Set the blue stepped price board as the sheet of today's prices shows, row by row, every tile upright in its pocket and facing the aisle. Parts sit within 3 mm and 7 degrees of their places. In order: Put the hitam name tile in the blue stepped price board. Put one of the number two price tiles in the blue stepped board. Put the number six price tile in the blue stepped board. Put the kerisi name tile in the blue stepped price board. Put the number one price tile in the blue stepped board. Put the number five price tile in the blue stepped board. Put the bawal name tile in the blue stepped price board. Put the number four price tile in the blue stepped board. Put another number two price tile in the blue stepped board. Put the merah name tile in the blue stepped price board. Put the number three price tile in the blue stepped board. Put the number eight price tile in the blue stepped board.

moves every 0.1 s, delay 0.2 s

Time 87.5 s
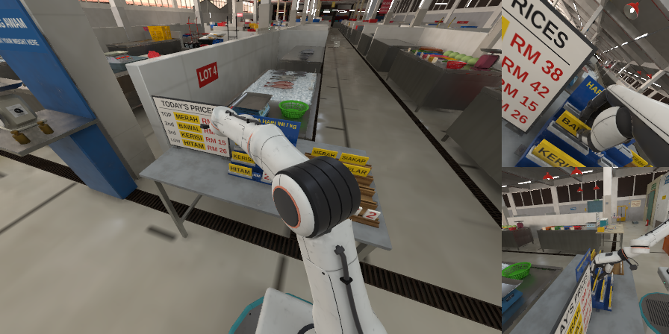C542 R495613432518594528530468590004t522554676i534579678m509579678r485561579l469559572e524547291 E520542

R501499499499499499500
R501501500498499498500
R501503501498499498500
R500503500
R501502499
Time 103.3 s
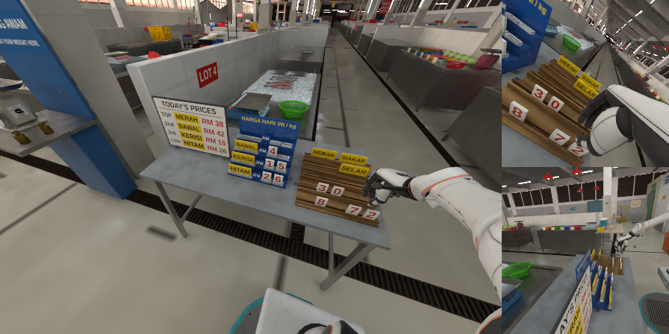C542 R618629349503599510532490594020t521546677i534587678m509587678r486557594l469555584e544531241 E520542

R506512495
R502508498
R500505500
hold
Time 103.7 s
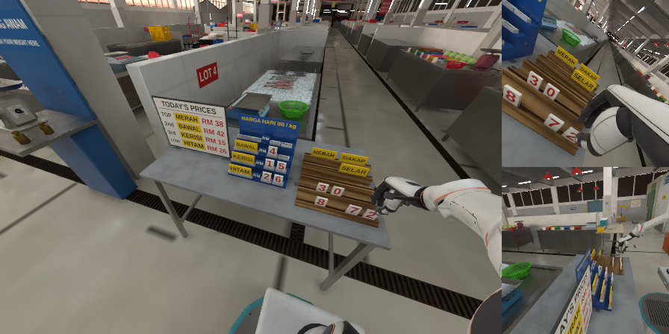C542 R624634345503600508532491594020t521546677i534587678m509587678r486557594l469555584e546530244 E520542

hold
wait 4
R499501500
hold
hold
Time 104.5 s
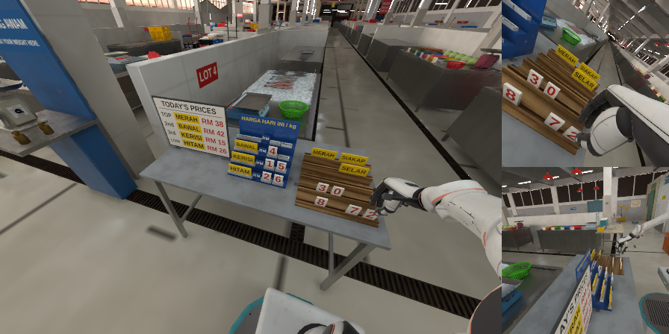C542 R624635345503600508532491594020t521546677i534587678m509587678r486557594l469555584e547530244 E520542

R500499500
hold
R500500500
R500504500
R500509500499500500500
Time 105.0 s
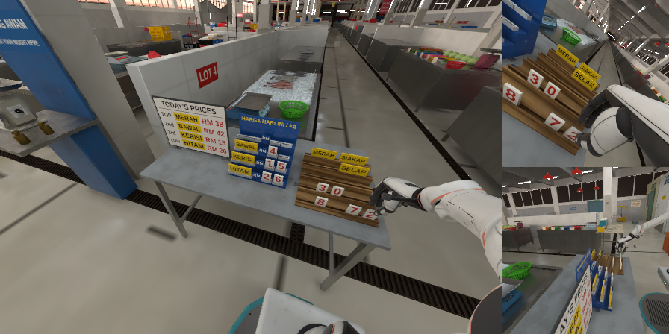C542 R624635345503600508532491594020t521546677i534587678m509587678r486557594l469555584e547530245 E520542

R501515500
R501518500t500505500i500497500m500497500
R501516499t500507500i500495500m500495500
R500510499t500507500i500494500m500495500
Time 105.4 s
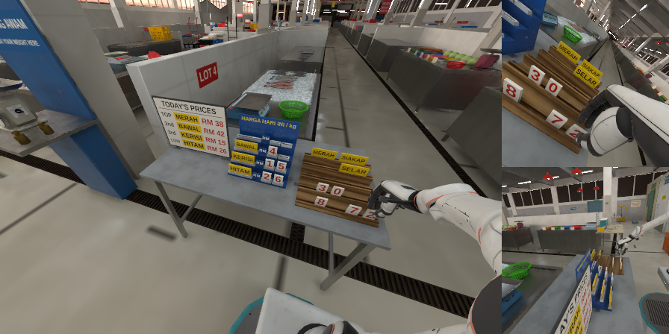C542 R624640346503600507532492595020t521546677i534587678m509587678r486557594l469555584e549531246 E520542

R500504499t500506500i500494500m500495500
Rt500506500i500494500m500495500
Rt500501499i500496500m500495500
Rt501505498i499498499m500499499
